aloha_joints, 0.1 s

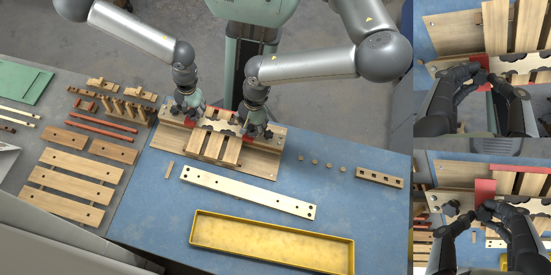R joints 103 27 -121 129 -63 -6 89, 370 -124 101, 0 0 -100, -13 99 0, 28, tips 0 -20 144, 23 13 144, 0 26 147, -23 12 144. L joints 107 19 -125 127 -58 -4 -89, 372 92 103, 0 1 -100, -20 -98 -1, 27, tips 0 20 144, 23 -12 144, 0 -25 147, -23 -13 144. Torso joints 843. Base. Camera 898 126 1064, -42 -15 -90, -29 96 -3
[1.869, 0.336, -2.175, 2.218, -1.011, -0.064, -1.560, 0.22, 0.000, 0.020, 0.144, 0.023, -0.012, 0.144, 0.000, -0.025, 0.147, -0.023, -0.013, 0.144, 1.802, 0.475, -2.119, 2.248, -1.100, -0.103, 1.560, 0.22, 0.000, -0.020, 0.144, 0.023, 0.013, 0.144, 0.000, 0.026, 0.147, -0.023, 0.012, 0.144, 0.843, 0.000, 0.000, 0.000]

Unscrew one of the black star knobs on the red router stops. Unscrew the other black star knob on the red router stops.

[1.844, 0.357, -2.142, 2.222, -1.049, -0.077, -1.051, 0.10, 0.000, 0.004, 0.138, 0.023, -0.011, 0.144, 0.000, -0.007, 0.142, -0.023, -0.011, 0.143, 1.835, 0.458, -2.156, 2.252, -1.059, -0.086, 1.053, 0.11, 0.000, -0.004, 0.138, 0.023, 0.011, 0.144, 0.000, 0.008, 0.142, -0.023, 0.011, 0.144, 0.843, 0.000, 0.000, 0.000]
